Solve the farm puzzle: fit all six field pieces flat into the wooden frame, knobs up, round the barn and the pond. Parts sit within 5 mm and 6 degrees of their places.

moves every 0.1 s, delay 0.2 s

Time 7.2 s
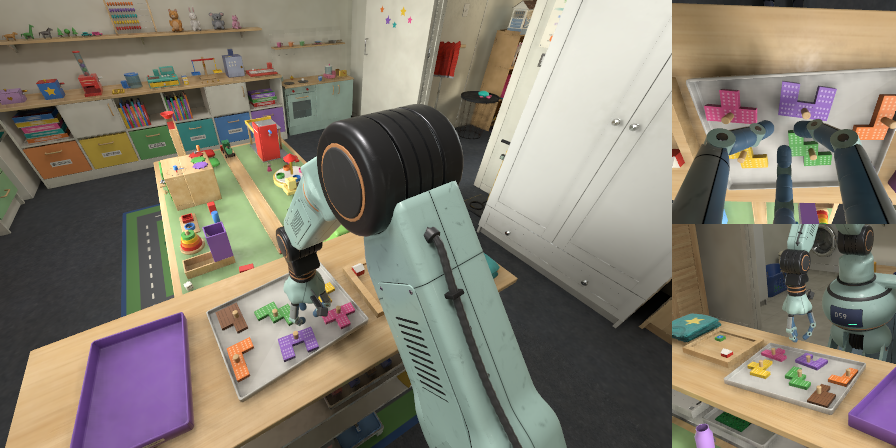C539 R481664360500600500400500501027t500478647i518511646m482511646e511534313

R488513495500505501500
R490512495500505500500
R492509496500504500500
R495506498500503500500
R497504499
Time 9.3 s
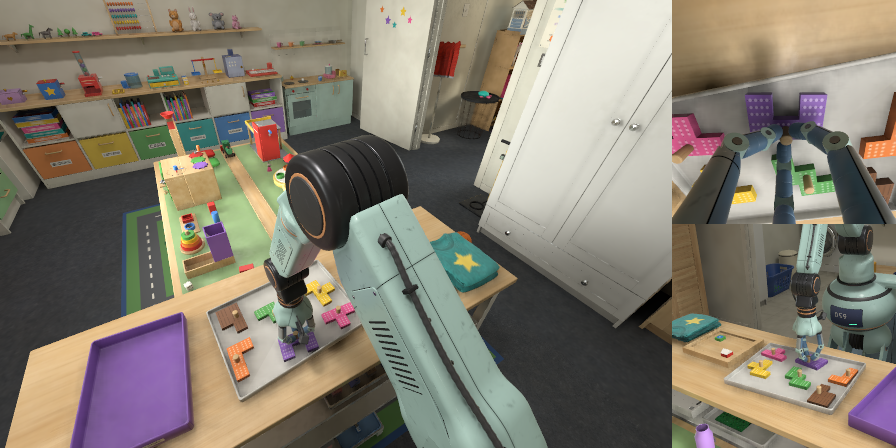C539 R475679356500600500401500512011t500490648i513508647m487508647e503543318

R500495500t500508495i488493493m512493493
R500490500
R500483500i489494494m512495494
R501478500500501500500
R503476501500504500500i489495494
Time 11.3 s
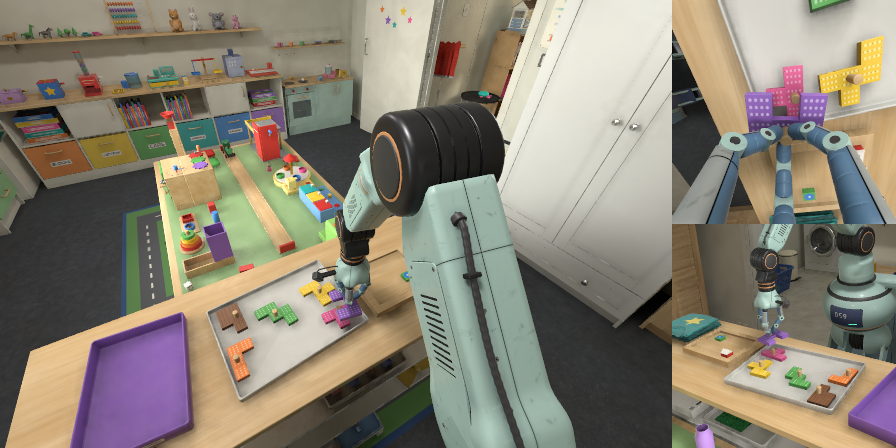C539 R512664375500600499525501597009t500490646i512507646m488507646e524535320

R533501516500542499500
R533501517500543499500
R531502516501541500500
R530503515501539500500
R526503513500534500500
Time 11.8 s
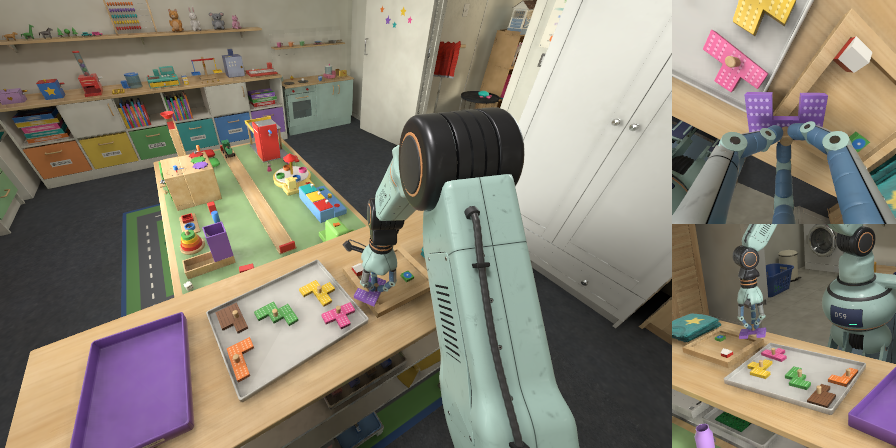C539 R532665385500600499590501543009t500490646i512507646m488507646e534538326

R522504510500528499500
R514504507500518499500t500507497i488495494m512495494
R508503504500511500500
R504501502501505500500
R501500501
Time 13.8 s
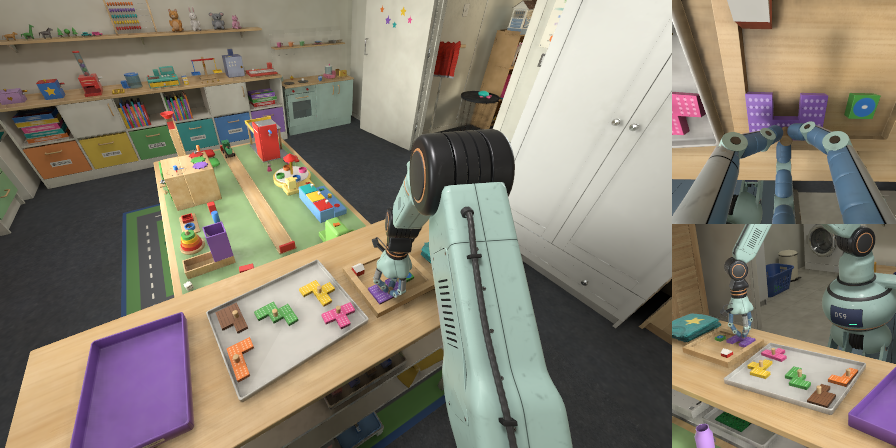C539 R541676390500600500600500501009t500490646i512507646m488507646e538547334

hold
Rt500506497i490497495m509497495
Rt500502499i497499499m503499499
Rt500499500i501500500m499500500
Rt500497500i503501500m497501500
R500501500t500495500i504502500m496502500
Rt500491500i505504500m495504500
Rt500493500i503502500m497502500
Rt500496500i501501500m499501500
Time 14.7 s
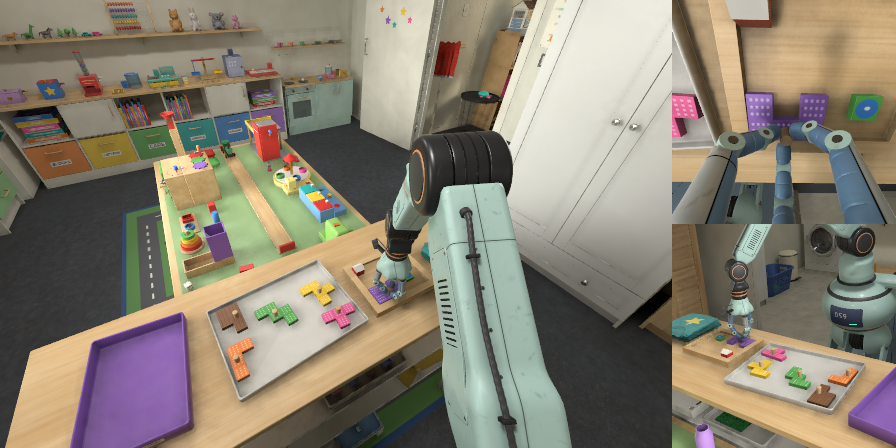C539 R541677390500600500600500501017t500486646i515508646m485508646e538547334

hold
hold
R500496500
R500491500
R500485500
R499482499
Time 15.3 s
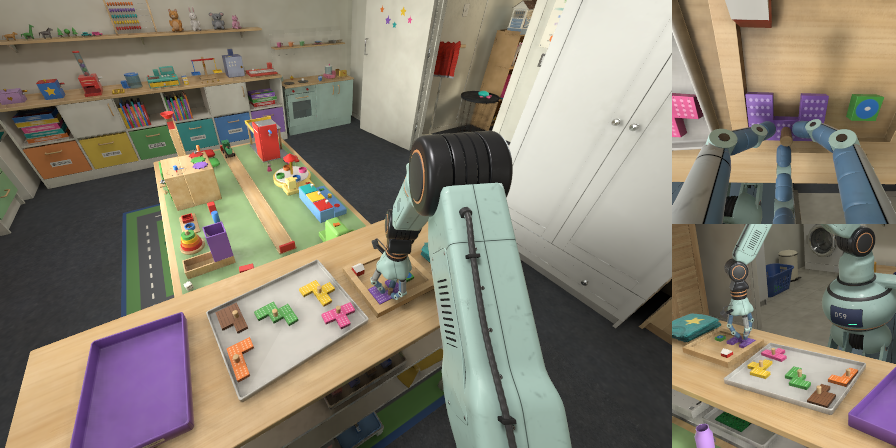C539 R541676390500600500600500501024t500480647i517510646m483510646e538546333

R495480497
R490480495
R480485491499501500500
R470490485
R459494480500502500500
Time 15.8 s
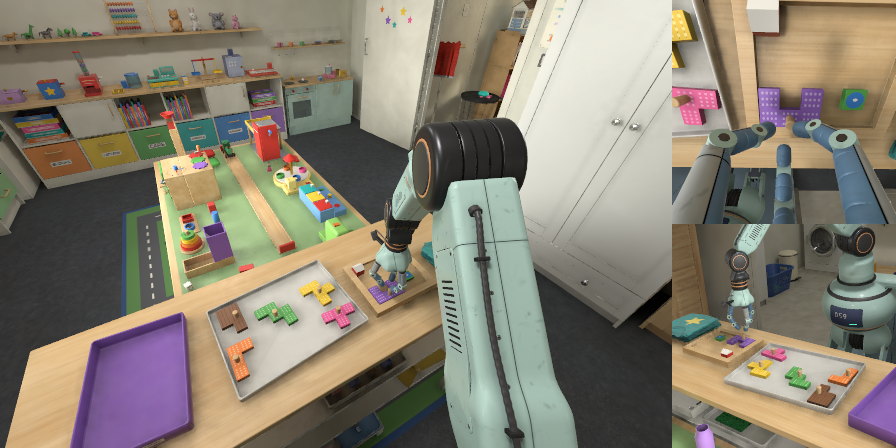C539 R537666389500600500600500501024t500480647i517510646m483510646e536540328

R451498476500502500500
R445500474500502500500
R446500473500503500500
R446500473500503501500
R445500473499502501500
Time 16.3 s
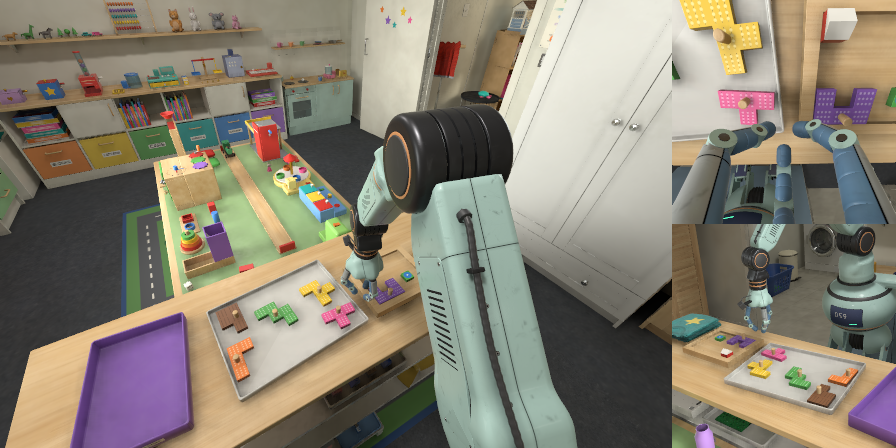C539 R513664377501600500600499497024t500480647i517510646m483510646e524535320

R445500473499502501500
R445500473500503501500
R445500473500503501500
R444500473499503501500
R445501473499502500500
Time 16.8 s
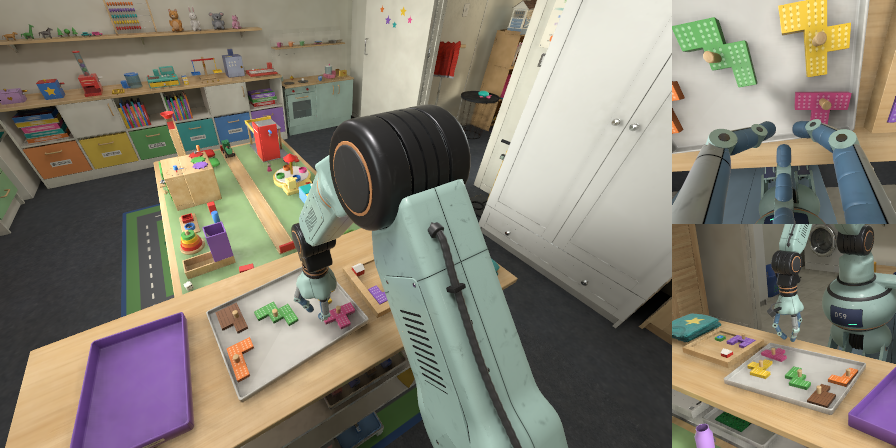C539 R486664364500600500600500492024t500480647i517510646m483510646e513534314

R446502474500502500500
R446507474500503501500
R448511475
R456514478499502501500
R464515482
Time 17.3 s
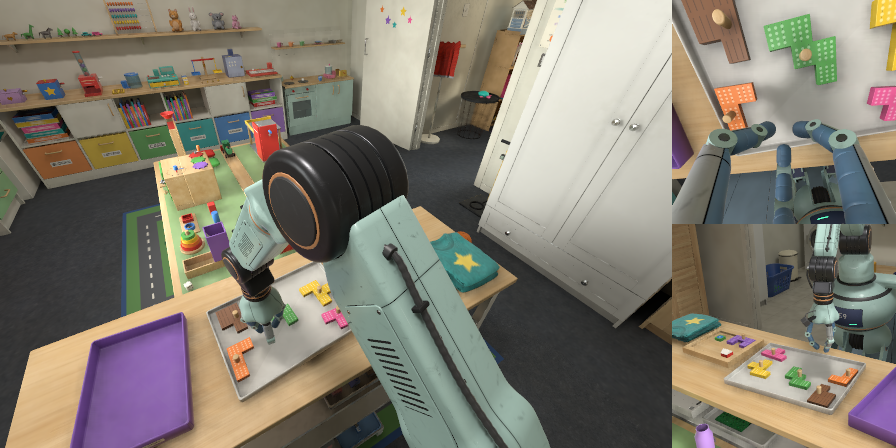C539 R454666348501600500599499487024t500480647i517510646m483510646e496540308

R477512489500501501500
R486509493
R494505497
hold
hold
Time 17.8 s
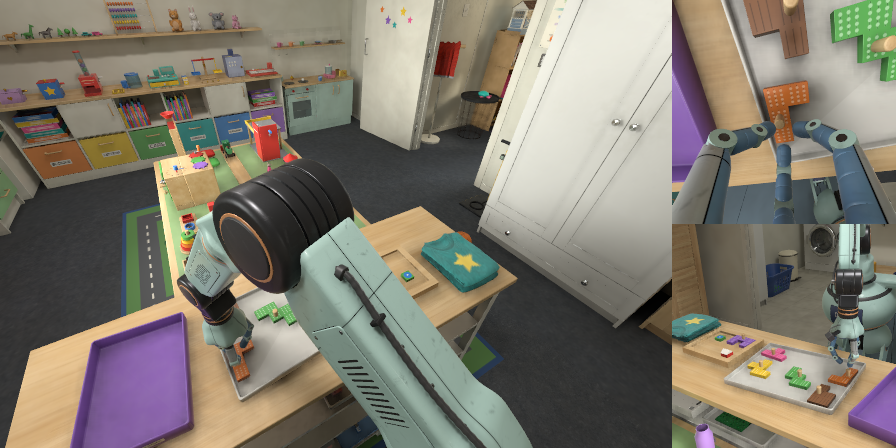C539 R439672340500600500599500485024t500480647i517510646m483510646e488546307

hold
R498503501
R496506501
R497511501
R499515500t500505500i496498500m504498500
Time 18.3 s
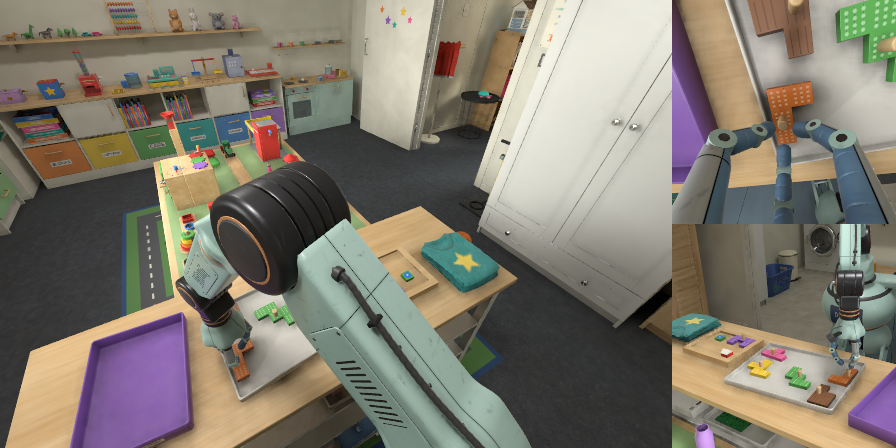C539 R439673341500600500599500485024t500480647i517510646m483510646e487547307

R500514500
R500510500t500505500i496498500m504498500
Rt500505500i496497500m504498500
R500501500t500505500i496497500m504498500
Rt500505500i498499500m501500500
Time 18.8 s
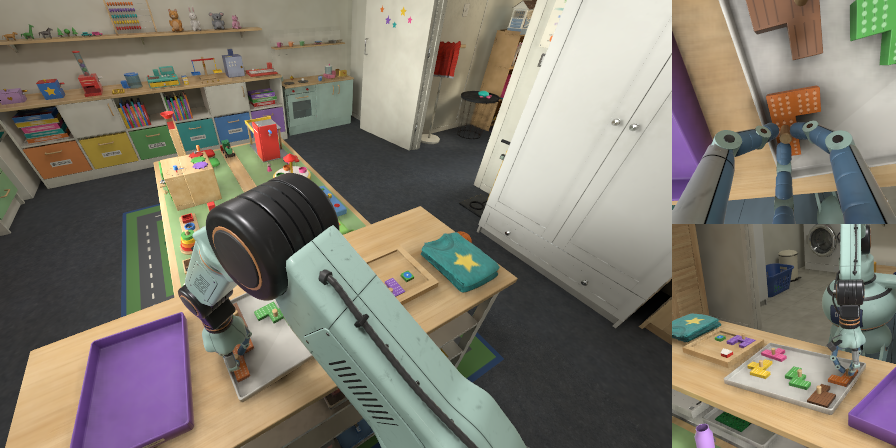C539 R438679341500600500599500485015t500486647i514508647m486508647e485550309

Rt500501499i497499499m502499499
Rt500504497i493496496m507496496
Rt500507496i489493494m511493494
R500499500t500508496i488493493m512493493
R500494500m511494494
R500487500
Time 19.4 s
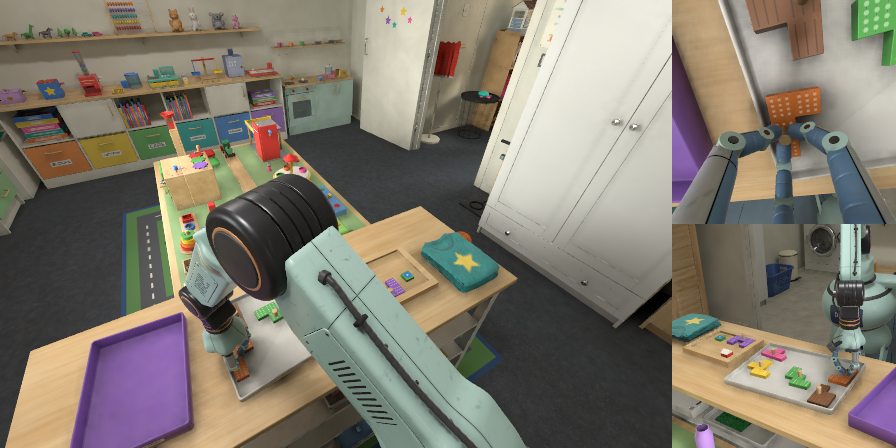C539 R438679341500600500599500485010t500489646i512506647m488507646e485550309

R500477500
R501471500
R505468502500499500500
R512469506500496500500
R522475511500492500500
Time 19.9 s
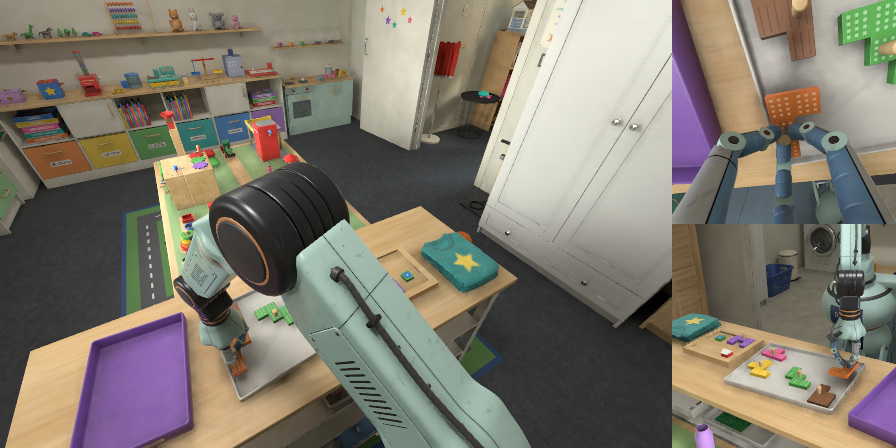C539 R438669341500600500599500486009t500489646i512506646m488506646e490543305

R533483516500489499500
R544492522500485499500
R554497527500481499500
R559500530500479499500
R559500529500479500500
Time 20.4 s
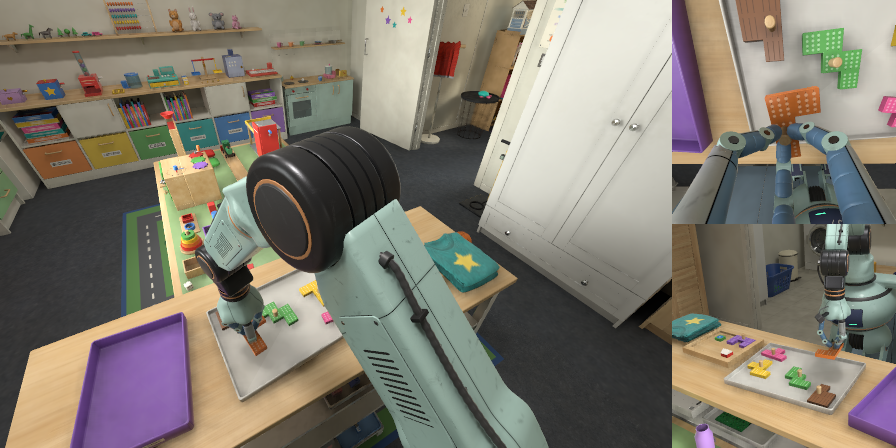C539 R456659349500600500600500506009t500489646i512506646m488506646e503535307

R559500529500478500500
R559500529500478499500
R560500530500479499500
R560500530501479499500
R559500529501478499500
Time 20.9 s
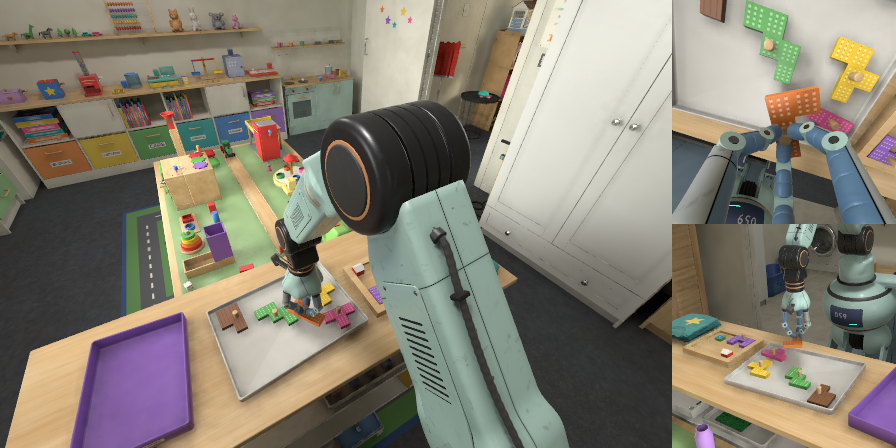C539 R484659364499600500591501541009t500489646i512506646m488506646e514532312

R559500529500478499500
R560500530500478499500
R559500529501479499500
R560501530501478499500
R561502530500478499500
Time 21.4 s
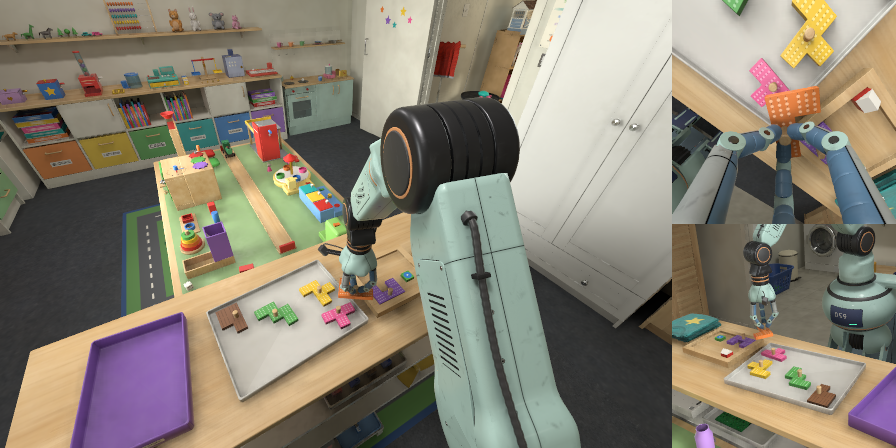C539 R520659381499600499565501576009t500489646i512506646m488506646e531535321

R558506529500479499500
R556510528501480499500
R549513524501482499500
R539514519501486499500
R525511513501491499500
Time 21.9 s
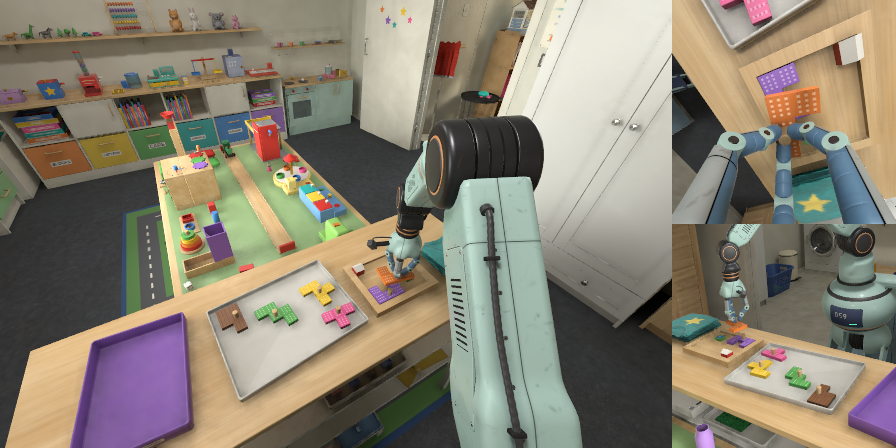C539 R552662397499600500531501595009t500489646i512506646m488506646e545544332

R515508508500494499500
R507504504500497499500
hold
hold
hold
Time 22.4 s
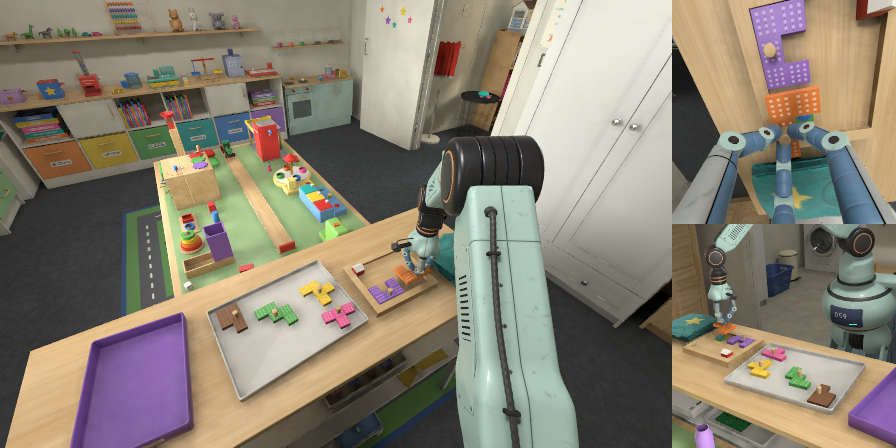C539 R562667402500600499519501598009t500489646i512506646m488506646e549549336

hold
R500506499
R500513499500501501500
R500516499
R501514500
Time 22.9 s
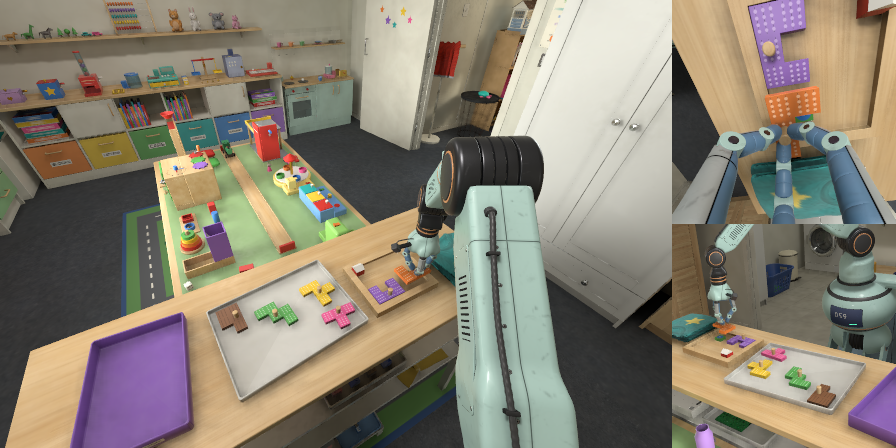C539 R562668402500600500519500598009t500489646i512506646m488506646e549550337

R500510500
R500508500
R500507500
R500506500t500508496i488495494m511495495
R500506500
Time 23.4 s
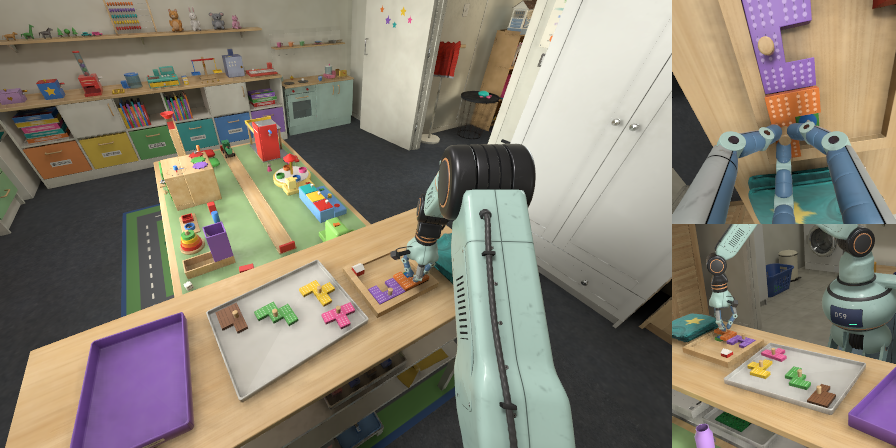C539 R562674402499600500519500598009t500489646i512506646m488506646e550553339

R499505500
hold
R500501500
hold
hold
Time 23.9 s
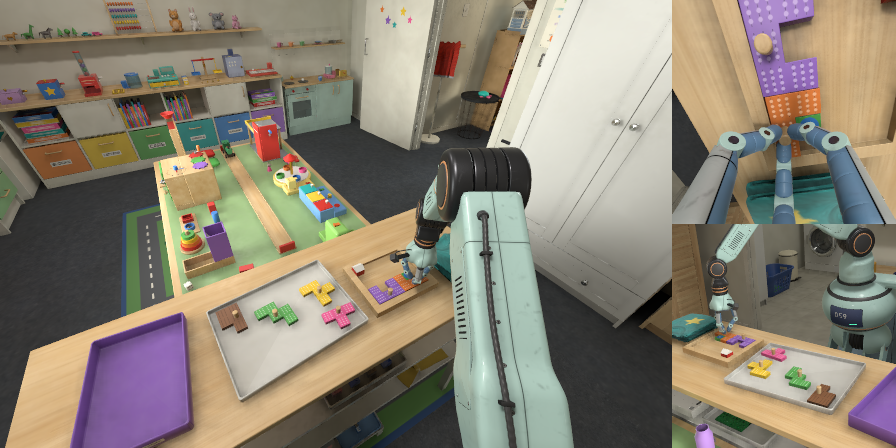C539 R562677402499600500519500598010t500489646i512507647m488507647e550554340

Rt500506498i491496496m508496496
Rt500502499i497499499m503499499
Rt500499500i501501500m499501500
Rt500497500i503502500m497502500
Rt500495500i504502500m496502500
Rt500493500i505503500m495503500
Ri503502500m497501500
Ri501501500
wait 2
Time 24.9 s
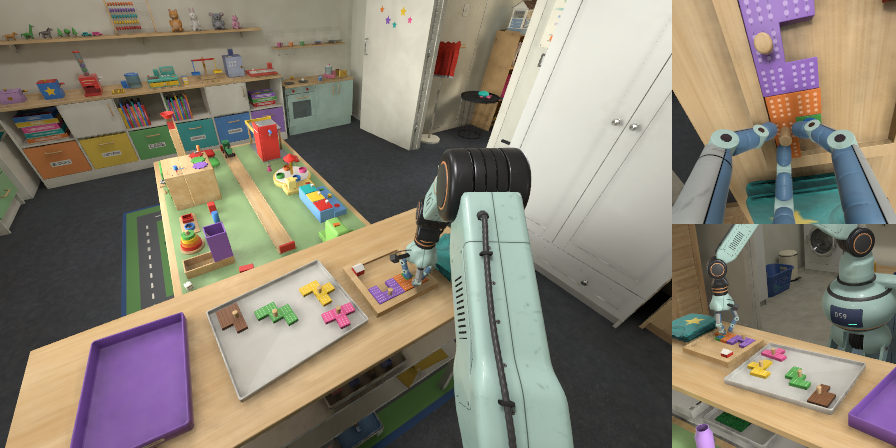C539 R562677402499600500519500598022t500481646i517510647m483510647e550555340

R500497500
R500493500
R500489500
R499486499
R495484498500501500500
R489485495
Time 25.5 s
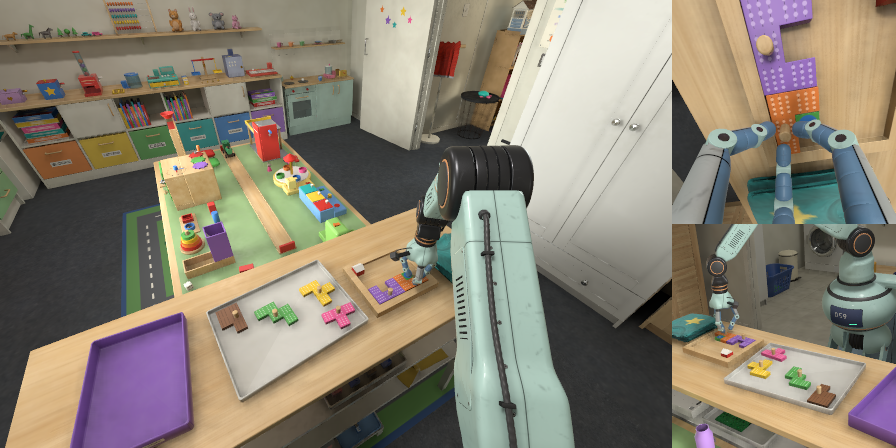C539 R562674402499600500519500598023t500480646i517510647m483509647e550553339

R478488490500502500500
R466492486500504500500
R454496481500505500500
R445499477500506500500
R442500475499507500500
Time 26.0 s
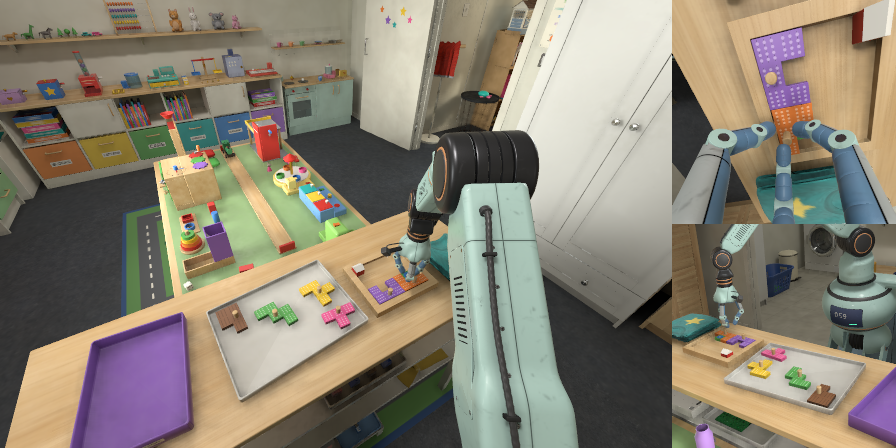C539 R550667397500600500524500597023t500480646i517510647m483509647e542544332

R439501474499507500500
R440504475500506500500
R441508476500506501500
R451509479500505501500
R461509483499504501500
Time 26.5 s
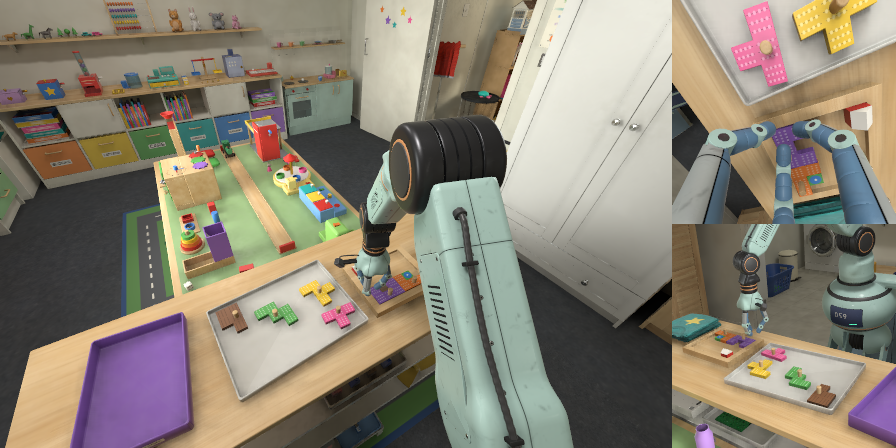C539 R522668385501600500534499594023t500480646i517510647m483509647e529540327

R474507489499503501500
R484506494500502501500
R493503498
R498501499
hold
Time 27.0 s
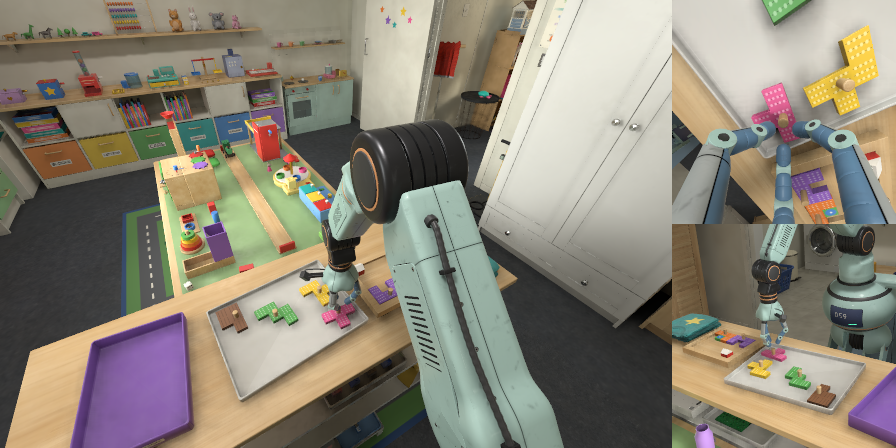C539 R503672377500600500541500591023t500480646i517510647m483509647e519541325

hold
R500504499
R500508498
R500513499
R500515499t500504500i495497500m505498500
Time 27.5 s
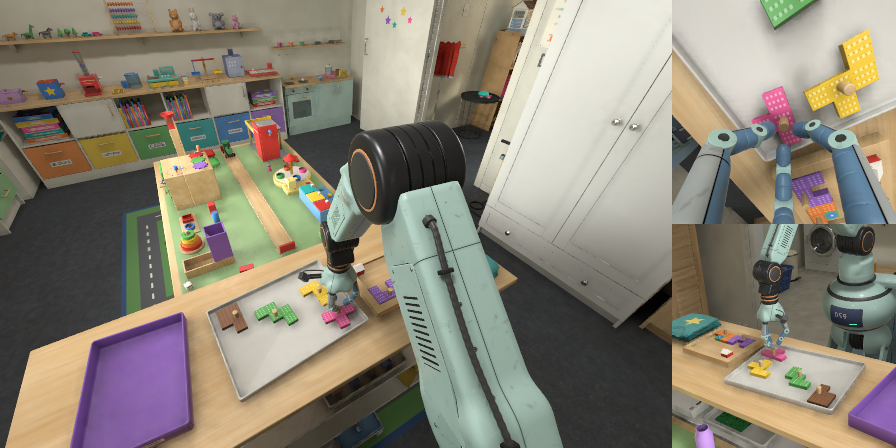C539 R502674376500600500541500591023t500480646i517510647m483509647e519542325

R500512500
R500507500t500504500m505498500
R501504500t500504501i495497500m505497500
Rt500504501i495497500m505497500
R500500500t500505500i499499499m505497499
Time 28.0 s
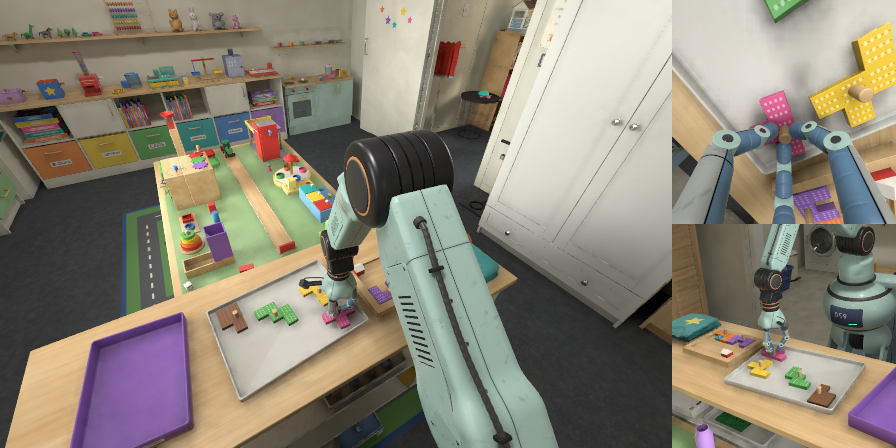C539 R502679376500600500541500591015t500484646i513508647m487508647e518545328

Rt500503498i496497497m504498498
Rt500506496i491495495m508496495
Rt500506496i489494494m508495494
R500499500i490495495m508495495
R500495500
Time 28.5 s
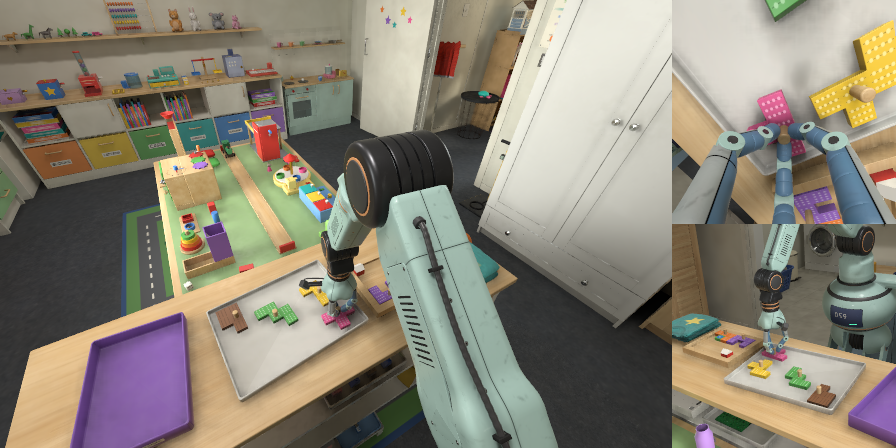C539 R502679376500600500541500591010t500487647i511506647m489506647e518545328

R500490500m508496496
R500484500
R501479500500501500500
R504476503500503500500
R509476507500507499500
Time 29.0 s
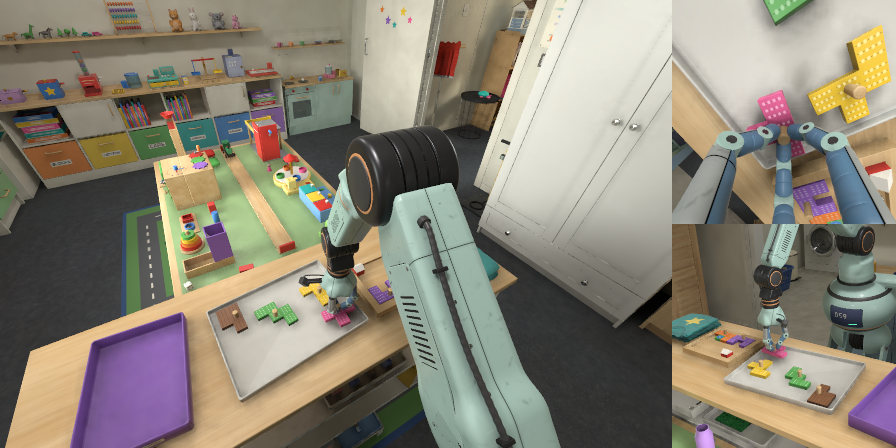C539 R502675376500600500541500591010t500487646i511507647m489506646e519543326

R518482513499513499500
R527487520499520500500
R537494527500527500500
R544498533500532500500
R548500536500535500500
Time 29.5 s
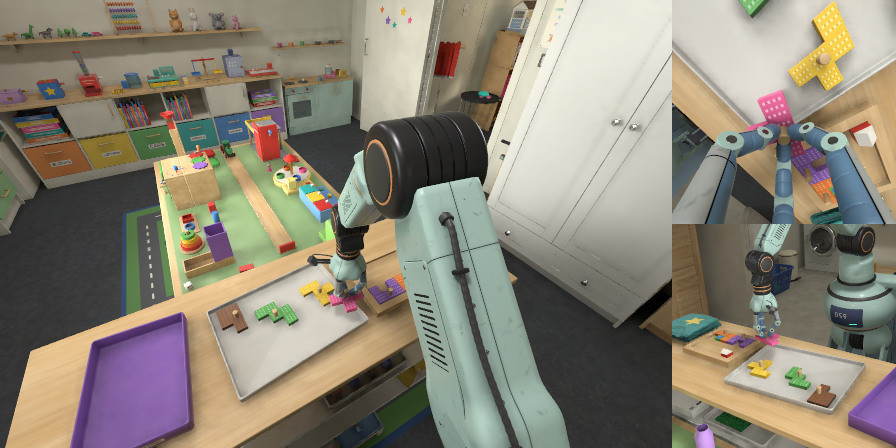C539 R512664383500600500562500578010t500487646i511507647m489506646e526539325

R550500536500536500500t500507496i490494494m510495495
R550500536501536500500t500508496i489493494m511495494
R549501536501536499500t500509496i488493493m511494494
R547502535500536499500
R546503534500534500500
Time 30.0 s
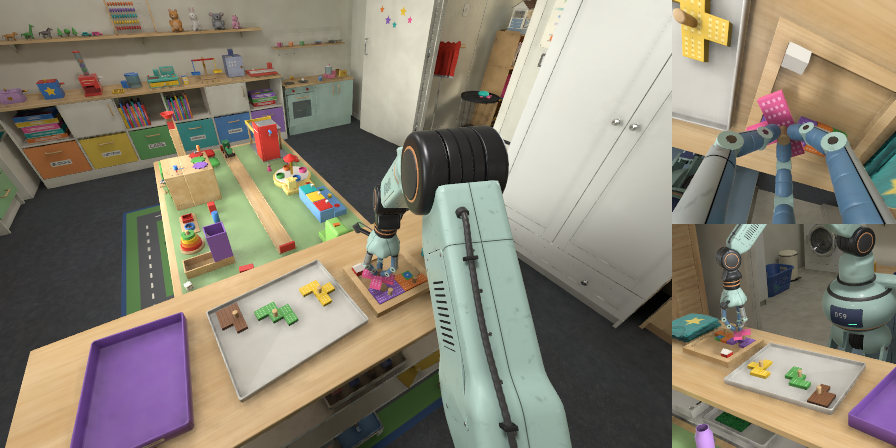C539 R538664402499600500597501524009t500487646i511506647m489506646e539548335

R540504530501529500500t500508496
R531505523501523499500
R521504516501516499500
R513503509501509499500
R506501504501504500500
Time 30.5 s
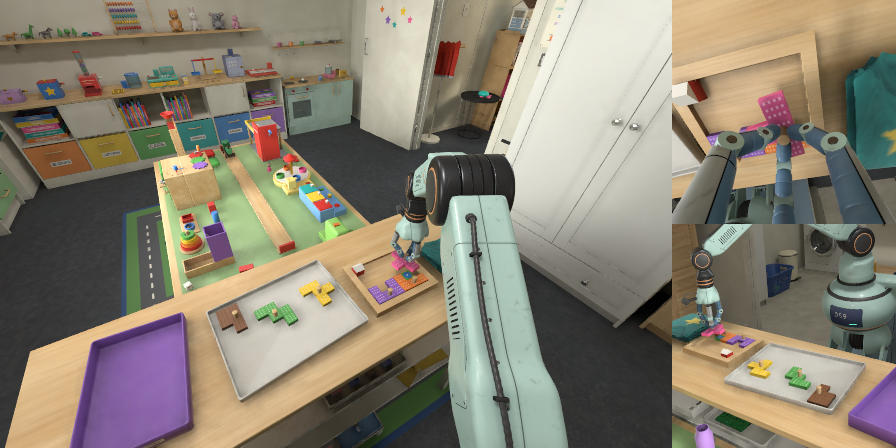C539 R559666418500600499595500470009t500487646i511506647m489506646e549561343

hold
hold
hold
R500506501
R500512502500499500500
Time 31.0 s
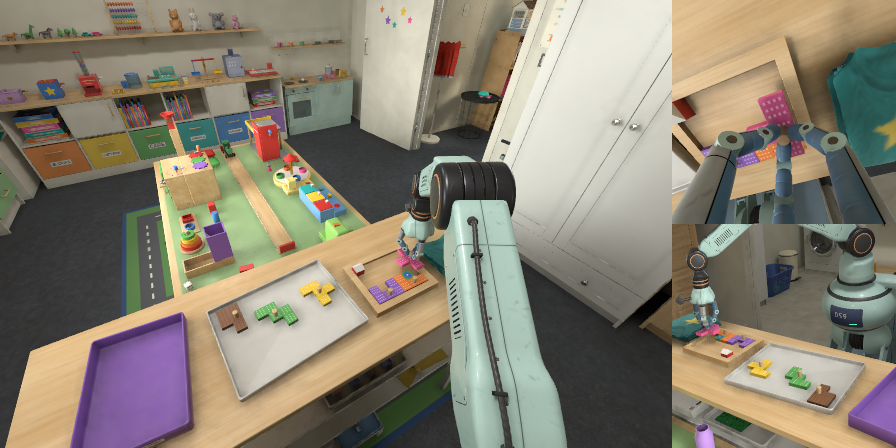C539 R561667419500600500593500464009t500487646i511506647m489506646e550562344

R500516502
R500514502
R500511500
R500508499
R500507500
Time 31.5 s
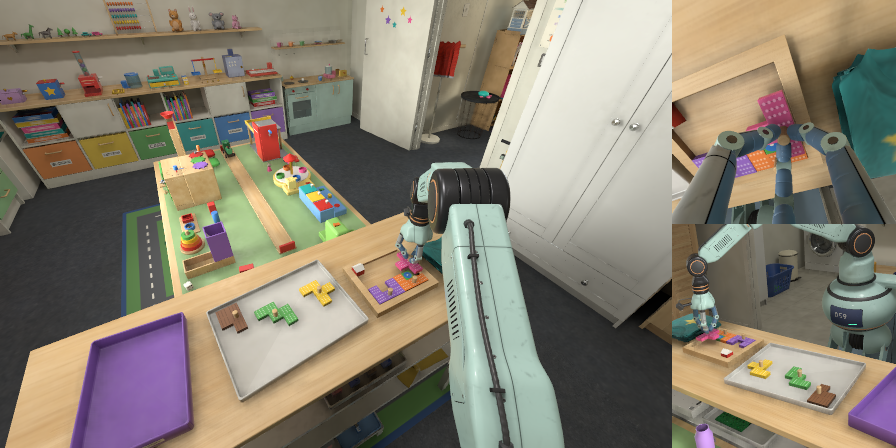C539 R561673420500600500594500465009t500487646i511506647m489506646e550566346

R500507500
R500506500
R500505500
hold
hold
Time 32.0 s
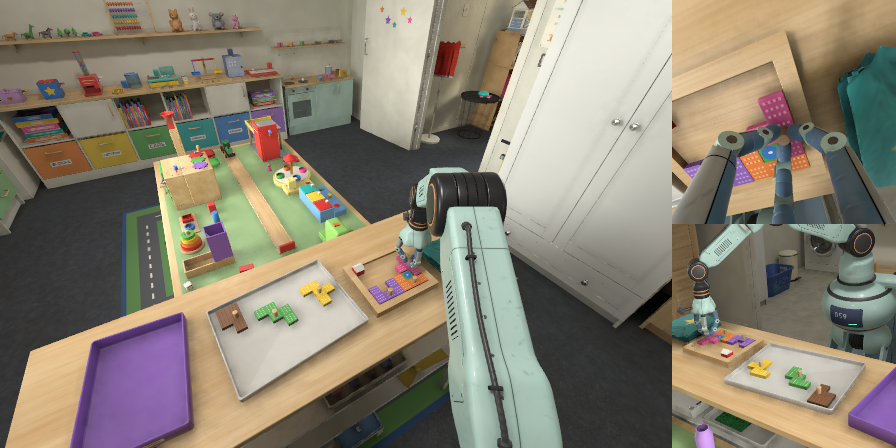C539 R561676420500600500594500465009t500487646i511506647m489506646e550568347

hold
Rt500506497i492494496m509496496
Rt500502499i497498499m503499499
Rt500499500i501501500m499501500
Rt500497500i503502500m497502500
Rt500495500i504503500m496502500
Rt500494500i505503500m495503500
Rt500497500
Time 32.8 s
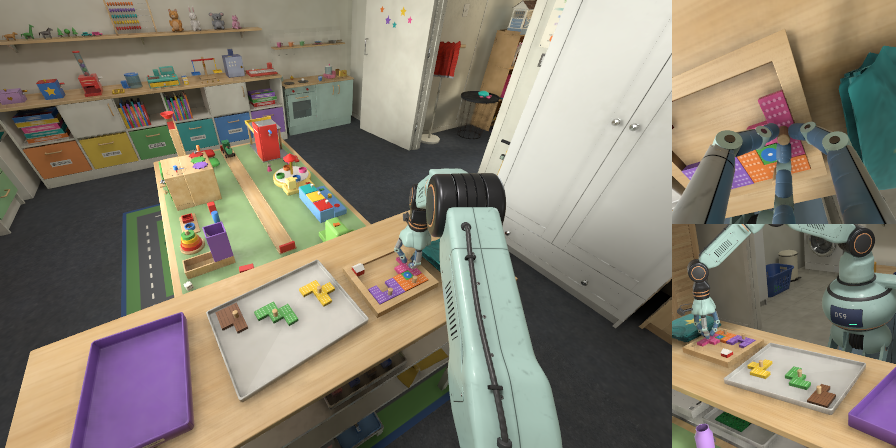C539 R561677420500600500594500465016t500484646i513508647m487508647e550568347

Ri502501500m498501500
hold
hold
R500496500
R500491500
R500485500
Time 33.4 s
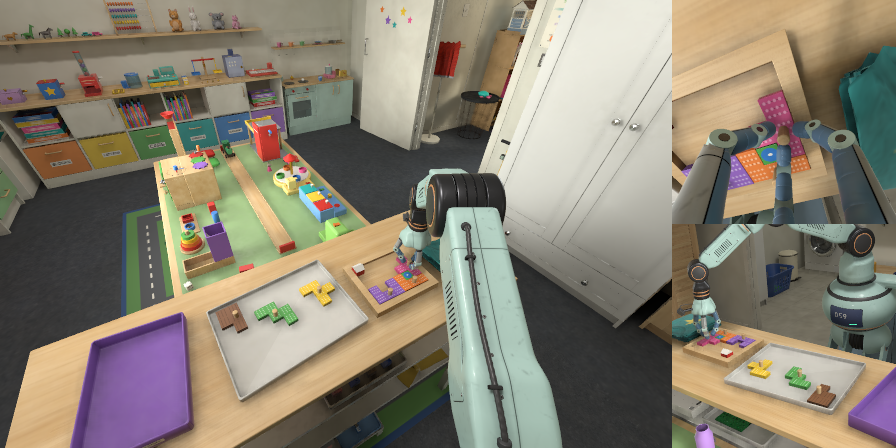C539 R561677420500600500594500465023t500481647i517510647m483510647e550568347

R499482499
R495480498
R489480495
R479484491
R469489486500501500500
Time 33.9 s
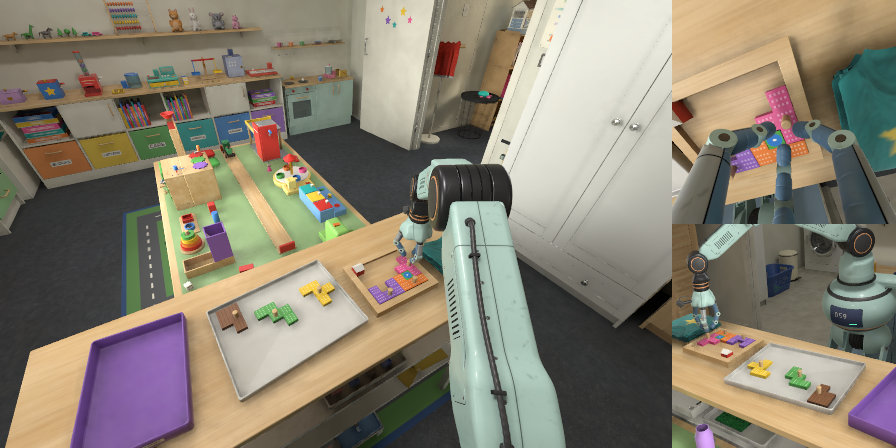C539 R559667419500600500594500465023t500481647i517510647m483510647e549561343

R458494481
R450498478499501500500
R444500476499501500500
R443500475500502500500
R444500475
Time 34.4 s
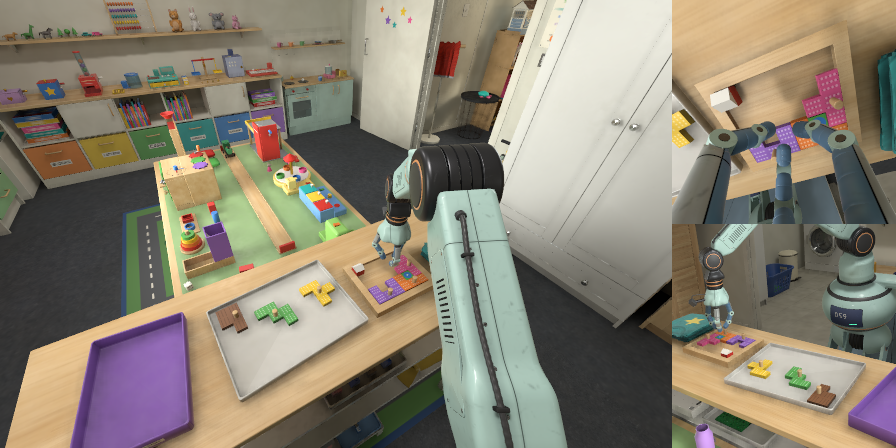C539 R536664409500600500593500464023t500481647i517510647m483510647e537551337

R444500475
R444500475499501501500
R444500475499502501500
R444500475
R443500475500501500500
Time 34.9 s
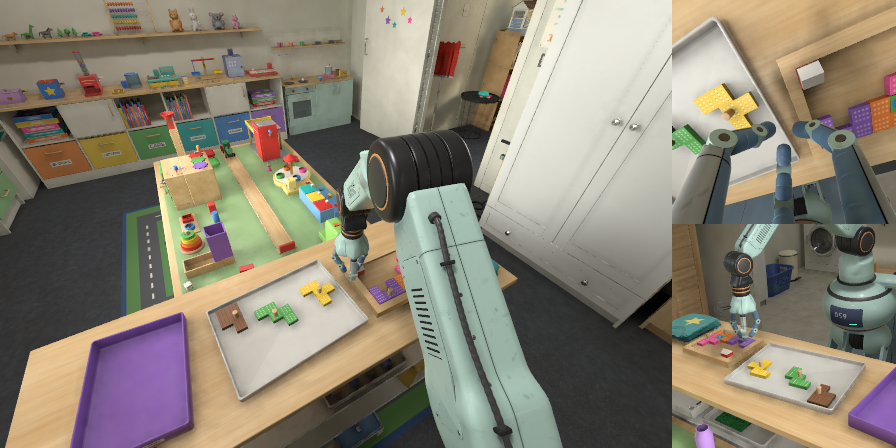C539 R506664395500600500592500461023t500481647i517510647m483510647e522546330

R444500475500501500500
R443503474499501501500
R445507476499502501500
R447511477
R454514480
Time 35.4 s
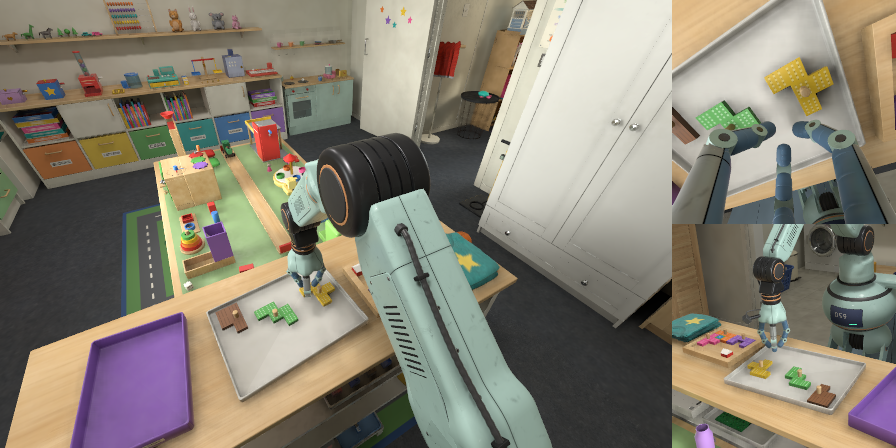C539 R475665381501600500591499459023t500481647i517510647m483510647e507546324

R465515484500501501500
R476512489
R485509493
R493504497
hold
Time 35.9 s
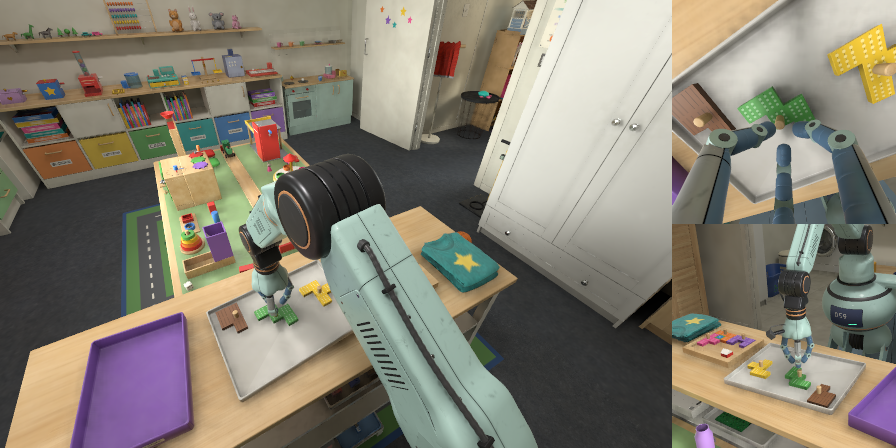C539 R458672373500600500591500457023t500481647i517510647m483510647e498551322

R500500500
hold
R500501500
R500504501
R500509503
R500513503
R499514501t500505500i495497500m505497500
